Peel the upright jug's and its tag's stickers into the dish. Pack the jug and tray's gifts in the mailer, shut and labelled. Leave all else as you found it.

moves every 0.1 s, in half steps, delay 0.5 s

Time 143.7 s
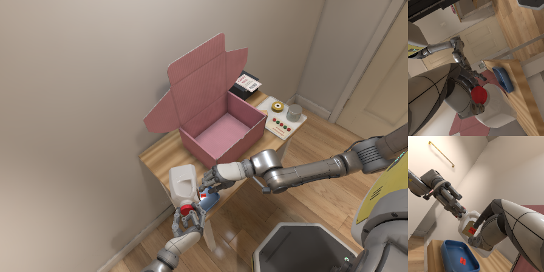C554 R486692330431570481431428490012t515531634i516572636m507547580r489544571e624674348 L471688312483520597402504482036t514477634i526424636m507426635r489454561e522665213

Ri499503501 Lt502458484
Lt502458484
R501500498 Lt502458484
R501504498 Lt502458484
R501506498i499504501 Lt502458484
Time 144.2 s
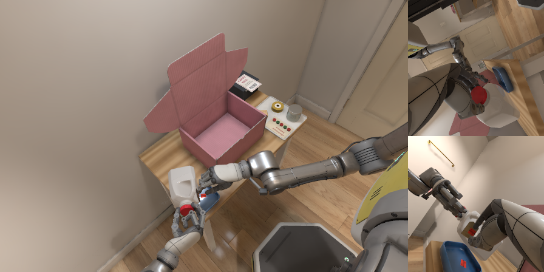C554 R485693330431570481431428490010t515531634i517569635m507547580r489544571e623674347 L471688312483520596402503482036t514477634i526425635m507427635r489454561e522665213

R503506500 Lt502458484
R503506500 Lt502458484
R501506498 Lt502458484
R501506498 Lt502458484
R501504498 Lt502458484
R501506498 Lt502458484
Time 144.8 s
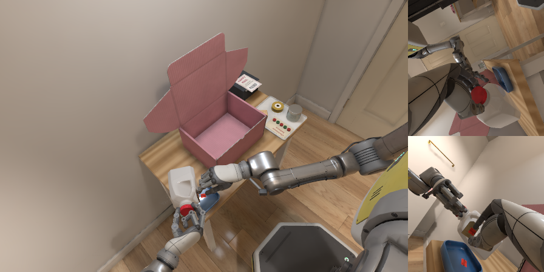C554 R485694330431569481431428490011t515531634i516569636m507547580r489544571e623674347 L471688312483520596402503482036t514477634i526425635m507427636r489454561e522665213

R501508498 Lt502458484
R502508497i500503500 Lt502458484
R502510497 Lt502458484
R501510498i500501500 Lt503458484
R501510498 Lt503458484
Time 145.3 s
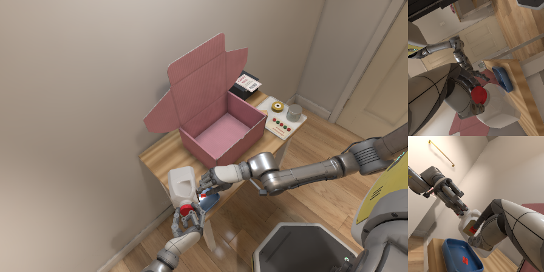C554 R485695330430569481431428490011t515531634i516570636m507547580r489544571e623674347 L471688312483520596402503482036t514477634i526425635m507427636r489454561e523665213

R503510500i500499500 Lt503458484
R506508499i500498500 Lt503458484
R507506500i500496499 Lt503458484
R507506500i501495499 Lt503458484
R507504500i501495499 Lt503458484
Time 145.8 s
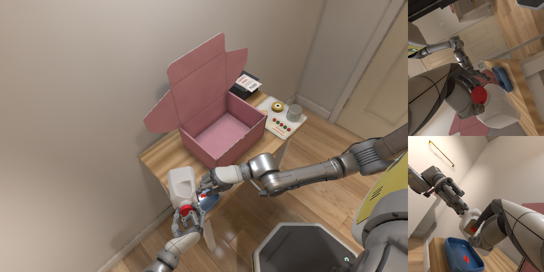C554 R485696330430569481432428490013t515531634i516573636m507547581r489544571e623674347 L471688312482520596402503481036t514477634i526425635m507427636r489454561e523665213

R509498501i500500501 Lt503458484
R510498502i500502501 Lt503458484
R510498502 Lt503458484
R509498501 Lt503458484
R512496501 Lt503458484
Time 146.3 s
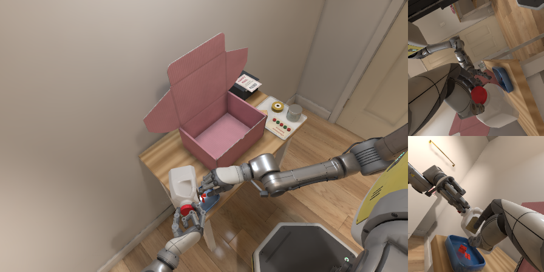C554 R486697330431569481431428490011t515531634i517570635m507547580r489544571e624674347 L471688312483520596402503482035t514477634i526425635m507427636r489454561e523665213

R519494504 Lt503458484
R525490506 Lt503458484
R530490506 Lt503458484
R528490505 Lt503458484
R518494503 Lt503458484
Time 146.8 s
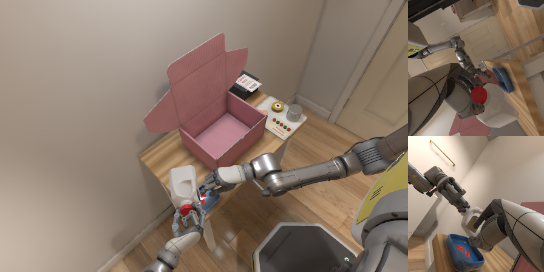C554 R488697330431570481431429490012t515531634i517572636m507547581r489544571e626674347 L471688312483520597402504482035t514477634i526425635m507427636r489454561e522665213

Lt503458484
L503498500t503458484
Lt503458484
R503488500501500496500 Lt503458484
R507460500504502483500 Lt503458484
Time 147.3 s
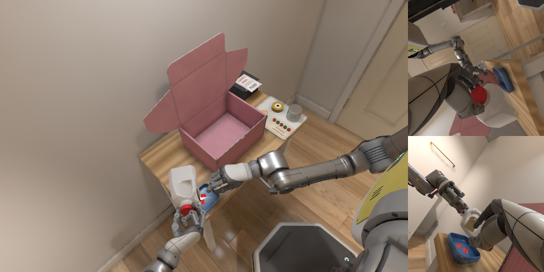C554 R494695331431570481431429489012t515531634i517572636m507547581r489544571e632674349 L471688312483520597402504482035t514477634i526425635m507427636r489454561e522665213

R510434502506504470500 L506498502503500502500t503458484
R512422504508506464500 L511498508513506502500t503458484
R509422504508506464500 L519500515522512503500t503458484
R501428506508506464500e430484537 L521500519527514504500t503458484
R489434509506506463500e408468572 L520500517525514503500t503458484
R474442513508504461500e389450596 L513500509515508503500t503458484
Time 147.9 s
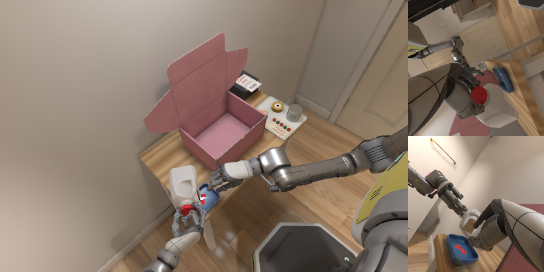C554 R495689332439577483423437489012t515531634i517572636m507547581r489544571e631674349 L472688312483519597402503482035t514477634i526425635m507427636r489454561e523665213

R463450518509504462500e375430603 L507498505t503458484m499516493
R449456521509504462500e370412599 Lt503458484
R441460525508506464500e367396590 L503498500500500500500t503458484
R437462524508506464500e371384573 Lt503458484
R445468523507506469500e394400543 L503498500t503458484m500516493
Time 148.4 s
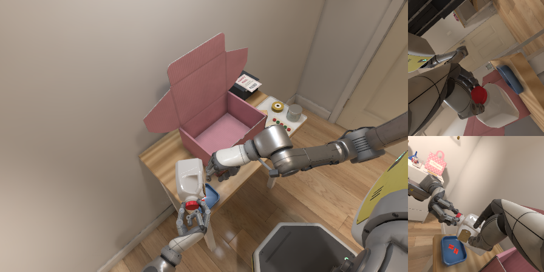C554 R494672334466594491407465490012t515531634i517572636m507547581r489544571e612668362 L476688316493500600400503493035t514477634i526425635m507427636r489454561e522668220

R468476514504502481500 Lt503458484
Lt503458484
Lt503458484
Lt503458484
Lt503458484
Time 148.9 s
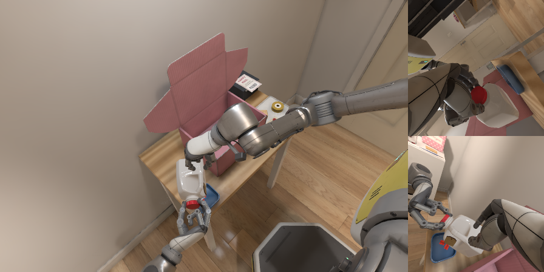C554 R481663340497600500400497494012t515531634i517572636m507547581r489544571e581643381 L476688316493500600400503493035t514477634i526424635m507427635r489454561e523668220

Lt503458484
R502500501 Lt503458484
L502500501t503458484
Lt503458484
R503498500 Lt503458484
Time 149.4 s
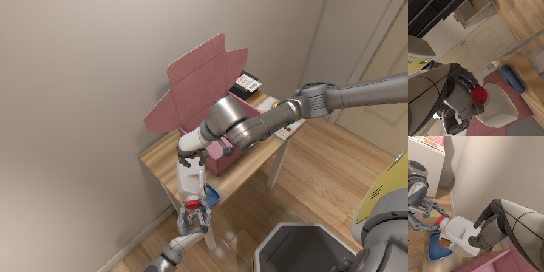C554 R479662341500600500400500493012t515531634i517572636m507547581r489544571e578641382 L476688316493500600400503493035t514477634i526425635m507427635r489454561e523668220

Lt503458484
Lt503458484
Rt499497501i499507501m500500502 Lt502458484
Rt496478502i500530499m499507516r499501509 Lt502458484
Rt493451495i500555488m497537537r498517537 Lt502458484
Rt492442486i507558481m497576535r497562549 Lt502458484
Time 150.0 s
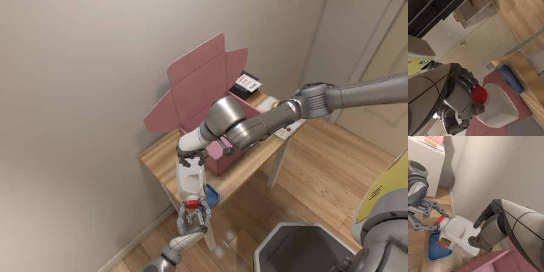C554 R479662341500600500400500493012t515531634i517572636m507547581r489544571e578641382 L476688316493500600400503493035t514477634i526425635m507427635r489454561e522668220

Rt494450479i509541480m499585515r500586532 Lt502458484
Ri508522484m503561495r501582502 Lt502458484
Rt499485489m503528490r502545487 Lt502458484
Rm502509495r501518490 Lt502458484
Rt500496495i500501499r500506495 Lt502458484
Rr500503498 Lt502458484
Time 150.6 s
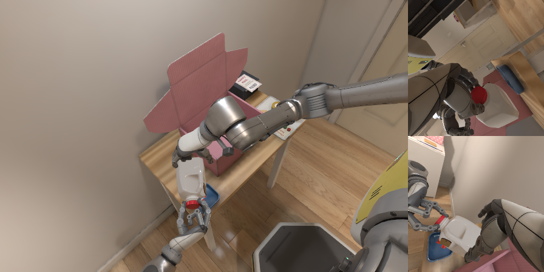C554 R479662341500600500400500493104t508480629i519630624m503598623r487577619e578641382 L476688316493500600400503493035t514477634i526425635m507427635r489454561e523668220

R496518499498504499500t500501500i500493506m500497503r500497503 Lt502458484
R480556501496508492500t501505503i500489509m500494507r500493507 Lt502458484
R474580502494508491500t501508506i500487510m500490509r500490510 Lt502458484
R483574500496504495500t501510509i500488509m500489510r500489510 Lt502458484
R496560499t501512508i500494504m500489509r500489509 Lt502458484
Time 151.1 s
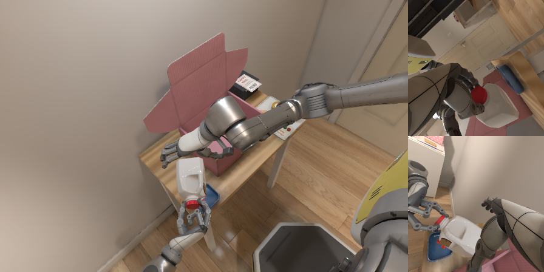C554 R479662341500600500400500493104t506461615i525644612m507642612r488642609e578641382 L476688316493500600400503493035t514477634i526425635m507427635r489454561e523668220

R504552498t501506505i500495504m500495504r500495504 Lt502458484
R507542497t500502502i500496503m500495504r500495503 Lt502458484
R504522498 Lt502458484
Rt500499500m500497502 Lt502458484
Rt500501500 Lt502458484
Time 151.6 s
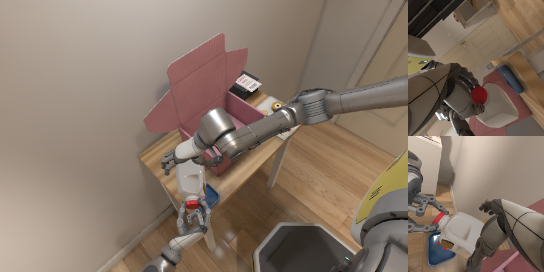C554 R475677341505600497400505498104t507470622i525629624m507632623r489631620e578644376 L476688316493500600400503493035t514477634i526425635m507427635r489454561e523668220

Rt500503500 Lt502458484
Rt500502500 Lt502458484
Rt499506503i500496502m500497501 Lt502458484
R504496501t500501500i500501500m500500501 Lt502458484
R504494501t500506502i500498501m500499500 Lt502458484
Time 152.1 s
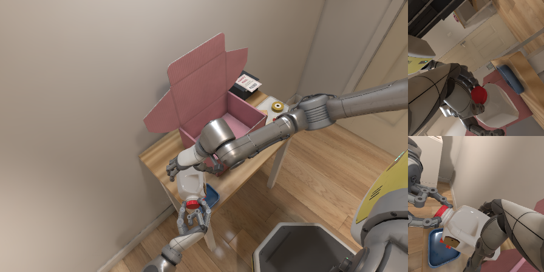C554 R475685341505600497400505498104t507474626i525624628m506625628r489625624e579647375 L476688316493500600400503493035t514477634i526425635m507427635r489454561e523668220

Rt499513503i500495501m500497500 Lt502458484
Rt500499499i500501499m500501499 Lt502458484
Ri500503499m500502500 Lt502458484
Rt499496499i500504499m500502501r500500501 Lt502458484
Rt500503502i500498502m500496503r500496503 Lt502458484
Ri500495503m500495503 Lt502458484
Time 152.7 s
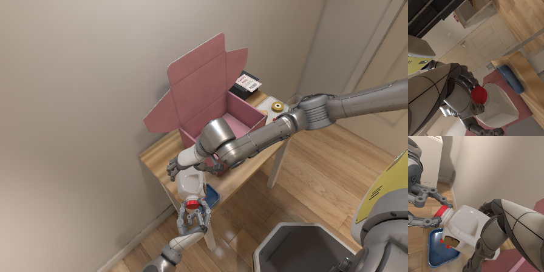C554 R475684341505600497400505498104t508481628i525622629m506623629r489625624e580647375 L476688316493500600400503493035t514477634i526425635m507427635r489454561e523668220

Rt501505503i500495503m500494503r500494503 Lt502458484
Ri500495503m500495503r500495503 Lt502458484
Rt500499500i500496503m500495503r500496503 Lt502458484
Rt499493496i500495503m500495503r500496503 Lt502458484
Rt499495497i500500499m500495502r500495502 Lt502458484
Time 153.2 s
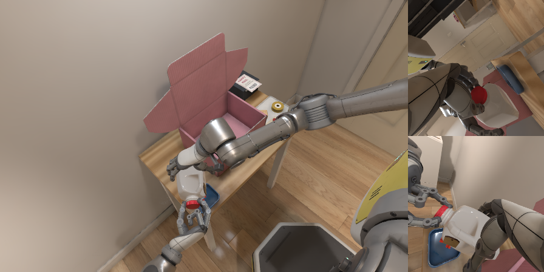C554 R475684341505600497400505498104t508483629i525622629m506622630r489623626e579647375 L476688316493500600400503493035t514477634i526425635m507427635r489454561e523668220

Rt500501500i500500499m500494501r500494501 Lt502458484
Rt501506503m500499500r500494501 Lt502458484
Rr500501500 Lt502458484
Rt501505503i500501500m500501500 Lt502458484
Rt500504502 Lt502458484
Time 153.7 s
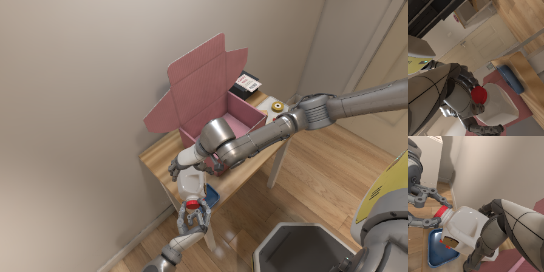C554 R475684341505600497400505498104t508482629i525617633m506615635r489616630e579647375 L476688316493500600400503493035t514477634i526424635m507427635r489454561e522668220

Rt501504502 Lt502458484
Rt501505501 Lt502458484
Lt502458484
Lt502458484
Rt500499500 Lt502458484
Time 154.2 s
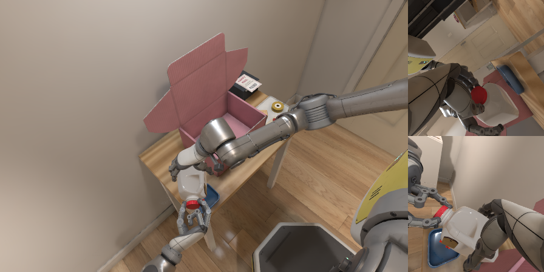C554 R475684341505600497400505498104t508488632i525618632m506615635r489615631e579647375 L476688316494500600400503494035t514477634i526424635m507427635r489454561e522668220

Lt502458484
Lt502458484
Rt500501500 Lt502458484
Lt502458484
Lt502458484
Lt502458484
Rt500501500 Lt502458484
Rt501504500 Lt502458484
Rt501506500 Lt502458484
Rt501505500 Lt502458484
Rt501505500 Lt502458484
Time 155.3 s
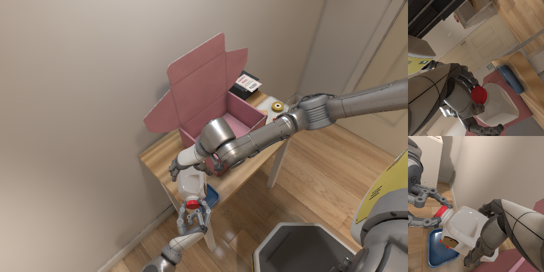C554 R475684341505600497400505498103t510497634i525618632m506615635r489615631e579647375 L476688316493500600400503493035t514477634i526424635m507427635r489454561e522668220

Rt501506500 Lt502458484
Rt501506500 Lt502458484
Rt501506500 Lt502458484
Rt500504500i500497501m500497500r500498500 Lt502458484
Rt500508501i500494502m500495501r500497501 Lt502458484
Rt500514501i500491503m500493501r500496501 Lt502458484
Rt500515500 Lt502458484
Rt501517499i500493503m500491501 Lt502458484
Rt501517499 Lt502458484
Rt500516500i499493503r500497501 Lt501458484
Rt500516500i499491503 Lt501458484
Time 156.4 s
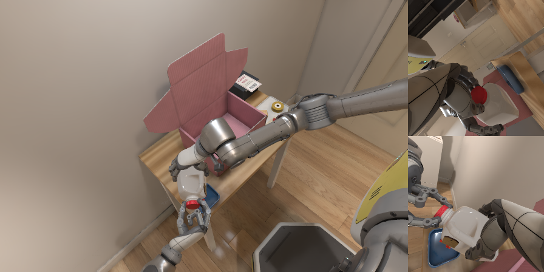C554 R475684341505600497400505498094t511504634i525614633m506614635r489615631e580647375 L476688316493500600400503493035t514477634i526424635m507427635r489454561e522668220

Rt500516500 Lt501458484
Rt500517500m500494501r500497501 Lt501465488i497520494m500513495
Rt500517499i500492502 Lt500486497i499508498m500505498
Rt500517499 Lt500501500i500499500m500500501
Rt500517499m500494500 Lm500499500
Rt500516499
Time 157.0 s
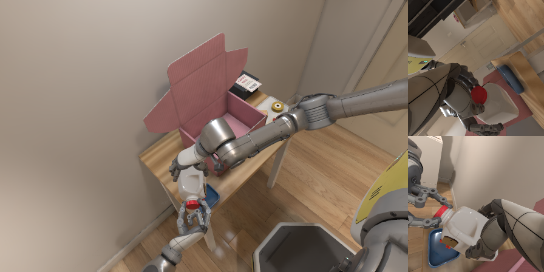C554 R475684341505600496400505498092t511505634i525615634m506612635r489613631e580647375 L476688316493500600400503493035t514477634i526425635m507427635r489454561e523668220

R503498500t500516500i500495502 Lt500500499i499500500m500499499
Rt500516500 Lt500502500i500498500m500498500
Rt500516500i500494502 Lt499505500i500494500m500493500r500501503
Rt500516499 Lt499506500i500490500m500489500r500501505
Rt499516499 Lt499507500i499489500m500489500r500501506
Rt499516500 Lt499506500i500491500m500490500r500501506
Rt499516500 Li500496500r500501505
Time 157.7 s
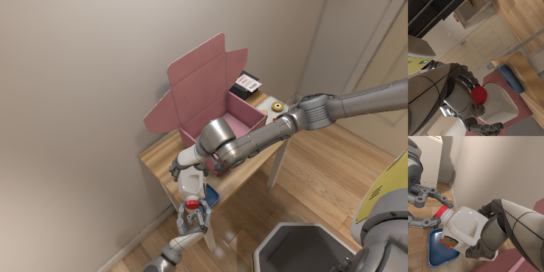C554 R475684341505600497400505498090t511506634i525614634m506612635r489613632e580647375 L476688316493500600400503493041t514480634i526422636m507424635r489454561e523668220

Rt499516500 Lm500497500r500502504
Rt499516499i499495501
Rt499516499
Rt499516499
Rt499516499
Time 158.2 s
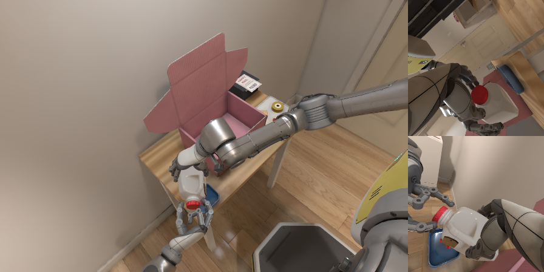C554 R475684341505600497400505498090t511506634i525613634m506611635r489612632e579647375 L476688316493500600400503493062t512488634i526409636m507411635r489455568e523668220

Rt499516500
Rt499515500 L502498497
Rt499515499 L505496469
R502496501t499516499 L506496439
R501478508t499516499 L506494429
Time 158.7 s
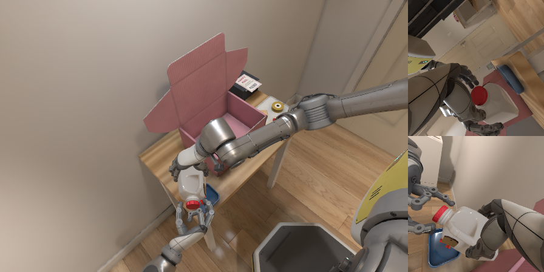C554 R475684341505600497400505498089t511507634i525613634m506612635r489613632e579647375 L476688316493500600400503493065t512490634i526409636m507409635r489457571e523668220

R502456518t498516499i500496501m500493501 L502488438501502498500e507490469
R503432524500496500500t498515499 L498482462499504487500e496494488
R502414526500490500500t498515499 L495480482497504473500
R502402526499484502500t498515500 L491476499495506465500
R506398526500480503500t498515500r501498500e484436557 L489474505495506462500
R519416540500478503500t498516500e501436569 L487472508495506462500
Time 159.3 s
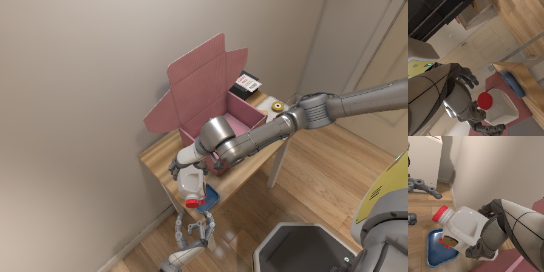C554 R475680342505600497400505498089t511507634i525613634m506612635r489613632e579645377 L476687303493500600400504493065t512490634i526409636m507409635r489457571e525666212

R533440557502474501500t498516499i500497501e522450569 L486470512495506462500
R547468579499474502500t498516499r500497501 L487468515496506463500
R557486593499472502500t498516499 L486468517496506463500
R562496600499472502500t498515499 L487470515495506462500
R564498601500472500500t498515499 L487468515495506462500
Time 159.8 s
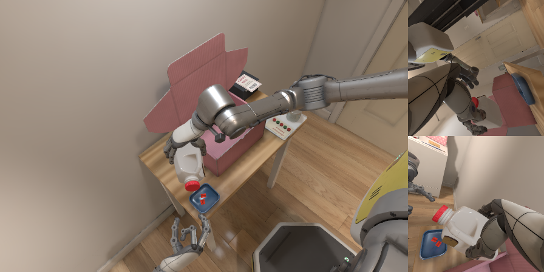C554 R476658350504600498401503484089t511506634i525612634m506612635r489613631e577632390 L473681302499506600405532497065t512490634i526409636m507409635r489457571e521665214

R565500599500472500500t497515499 L485470514495506462500
R565500599500472503500t497515499 L484470516495504462500
R564500601500474503500t497515499m501493501 L487472515492502463500
R564500601500474500500t497515499 L490472515491502464500
R558506595500472500500t497515499 L487474515489502463500
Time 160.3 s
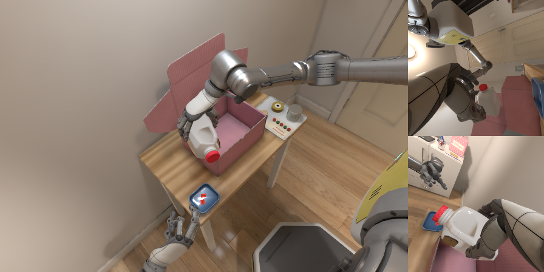C554 R489653372502600499408502460089t511507634i525613634m506612635r489613631e592626406 L470674306507509599421562500065t512490634i526409636m507409635r489457571e516665219

R552516586500474500500t497515500 L485474514489502463500
R541540567500480500500t497515500 L485474514489502463500
R529560549500490500500t497515500m500493501 L485474514489502463500e497504508
R514586529500496500500t497516499i500497501 L485474514489502463500e497504508
R502602514t497516499 L485474514489502463500e495502507
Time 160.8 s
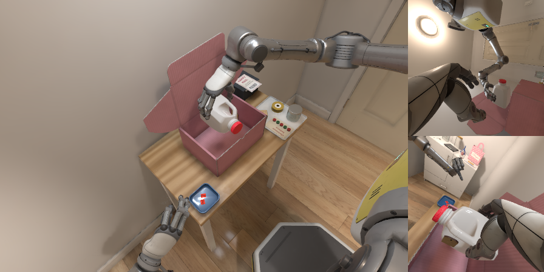C554 R505654398500600500421500438090t511507634i525613634m507612635r489613631e608620417 L466667310514514598446584496065t512490634i526409636m507409635r489457571e514665221

R497610505t497516499 L485476514489502463500
R497608505t497515499 L485478514489502463500
R498586503t497515499m500492501 L485478514488500465500
R500556500t497515499 L485478514485500465500
R503538500t497515499 L488480514484498467500
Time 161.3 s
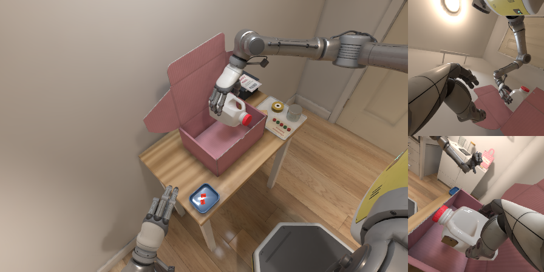C554 R510672409500600499428499431090t511507634i525613634m507612635r489613631e612625415 L462661314522518596477596488065t512490634i526409636m507409635r489457571e513665222

R504532498t497515500 L489480512483498469500
R503522500502500501500t497515500 L494486508489498478500
Rt497515499
Rt497516499
Rt497516499
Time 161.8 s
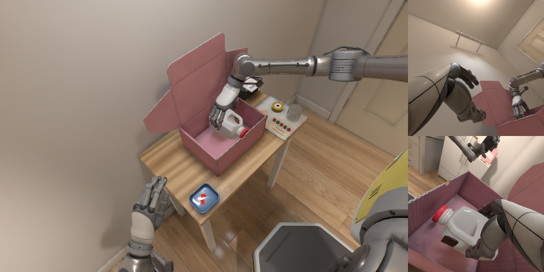C554 R509692410500600499428500431090t511507634i525613634m507612635r489613631e610632410 L457656318530521593508597476065t512490634i526409636m507409635r489457571e512664219

Rt497515499
Rt497515499
Rt497515499
Rt497515499
Rt497515499
Rt497515500
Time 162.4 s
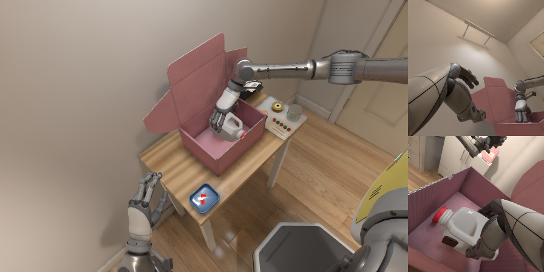C554 R509695410500600500428500431090t511507634i525613634m507612635r489613631e610633409 L456655319531523592518594471065t512490634i526409636m507409635r489457571e512663218

Rt497515500
Rt497515500
R503500500t497516499
R503504500t497516499
R503508500t497516499
R503510500t497515499
R503498500t497515499
Rt497515499
Rt497515500
Rt497515500
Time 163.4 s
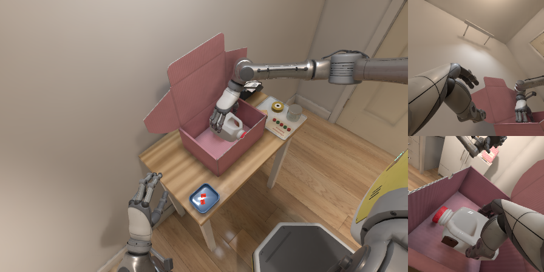C554 R509695410500600500428500431089t511507634i525613634m507612635r489613631e609633409 L456655318531523592518594471065t512490634i526409636m507409635r489457571e512663218

Rt497515500
Rt497516499
Rt498512499i500497501m500494500r500498500 L502496501498500499500
Rt499504500i500499500m500498500r500499500 L495492507492500487500
Rt500499500i500501500m500501500r500501500 L489486512487500474500
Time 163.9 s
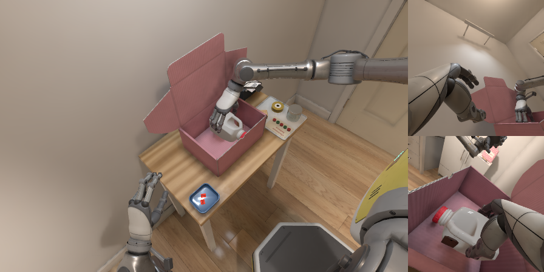C554 R509695410500600500428500431090t511507634i525613634m507612635r489613631e609633409 L456655319531523592518594471065t512490634i526409636m507409635r489457571e512663218

Rr500501500 L485482514484500467500
Ri500501499r500501499 L485482514482500466500
Rt500501500i500501499m500501499r500501499 L487482515482500466500
R503492500t500499500i500503498m500503498r500503498 L485482514482498466500
R504454498t499495499i500507495m500507495r500507496 L487484515481498467500
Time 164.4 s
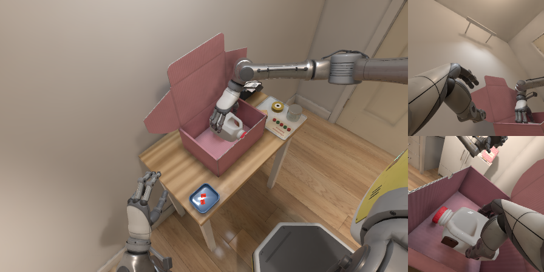C554 R509695410500600500428500431092t511505634i526614634m507613635r489614631e609633409 L455654320533524591526590466065t512490634i526409636m507409635r489457571e510662216

R508414496t499490499i499510494m500511493r500509494 L487484515480496466500
R511394498t498488499i499512491m500511492r500511493 L487484515479496468500
R516400499t498486497i499513491m500511492r500511492 L487484515477496470500
R524418507498508499500t498488496i500509493m500507495 L485486514477496470500
R536442515497516498500i500504497m500503498r500503497 L485486514477496470500
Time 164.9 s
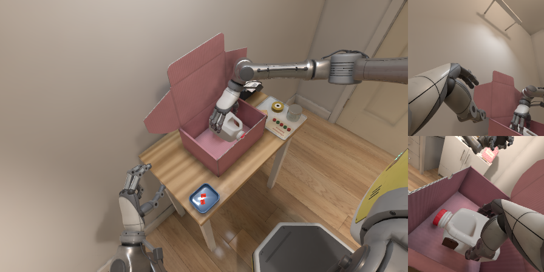C554 R509692410500600500428500431098t511502634i526618631m507617633r489617629e610632410 L451650324541527587552572453065t512490634i526409636m507409635r489457571e504656211

R546464522494526498500t500497498i500500501m500499501r500500501 L487486515476496471500
R552480527493532500500i500498502m500498502r500498502 L489486516476496471500e442434489
R559490531493536500500i500497502m500497502r500497502 L487486515476496471500e441428493
R562496534492538497500i500497502m500497502r500497502 L487486515477496470500e438420498
R564498535492538497500i500497502m500497502r500497502 L487486515476496468500
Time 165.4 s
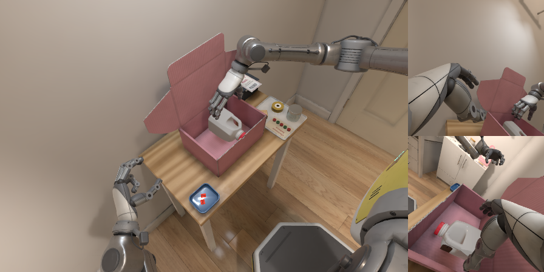C554 R514669411500600500424500435104t508484630i525633620m507631623r489631619e617625416 L447647327547531582570543443065t512490634i526409636m507409635r489457571e493644204

R564500535494536498500i500497502m500497502r500497502 L488488514478496472500
R564500535494536498500i500497502m500497502r500497502 L490492508485498482500
R565500536494538498500i500497502m500497502r500497502
R564502535494538498500i500497502m500497502r500497502
R562504534494536498500i500497502m500497502r500497502
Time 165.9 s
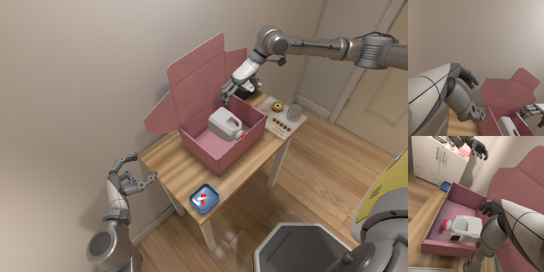C554 R528667419500600493407498462104t508484629i525630623m507627626r489628622e636626417 L443645332554533577579510440065t512490634i526409636m507409635r489457571e477624202

R560510530494536498500i500498502m500497502r500497502
R559518531494536498500i500498502m500497502r500497502 L503498500
R565532533496530499500i500497502m500498502
R568548535496522499500i500497502
R571564535498516499500i500497502
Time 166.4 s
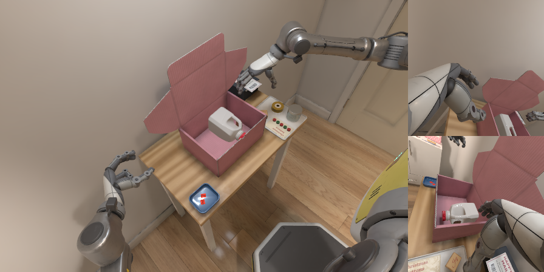C554 R544667428499599488400498495104t508484629i525625626m507622629r489623625e654626414 L442644332556534576580500440065t512490634i526409636m507409635r489457571e473617203

R568574533498514499500i500497502
R566580531498514499500
R560576530498514499500
R539550518
R515518506500504500500
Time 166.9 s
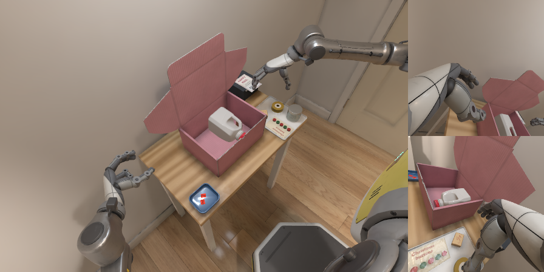C554 R560677436496599484402499519104t508484629i524621629m507619632r489620627e669628408 L442644333556534576580500440065t512490634i526409636m507409635r489457571e473617203

hold
hold
hold
hold
hold
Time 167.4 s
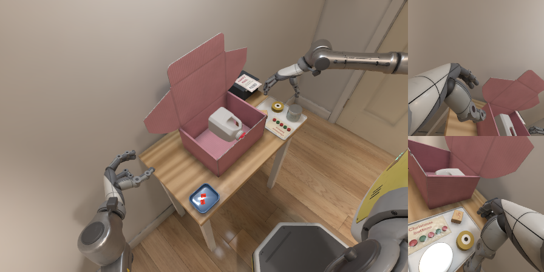C554 R572692442495598483404500528104t508484629i524619631m507619632r489620627e675631403 L442644333556534575580500440065t512490634i526409636m507409635r489457571e473617203

R501500496
hold
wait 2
Ri501499501
Rt500501502i501498502m500499501r499490502
Rt500503503i501496503m500497502r498463500
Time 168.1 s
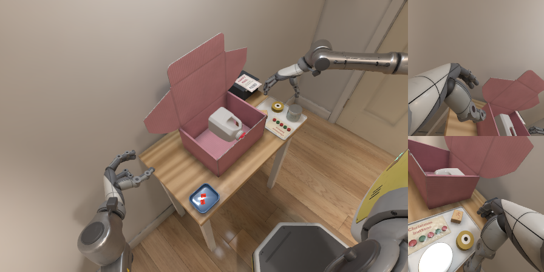C554 R571692442495598483404500528104t508484629i524619631m507619632r489620627e675631402 L442644333556534575580500440065t512490634i526409636m507409635r489457571e473617203

Rt501505503i500494503m500495503r499431475
Rt501506502m500494502r500436448
Rr502462450
Rm500498501
hold
Rr501500494
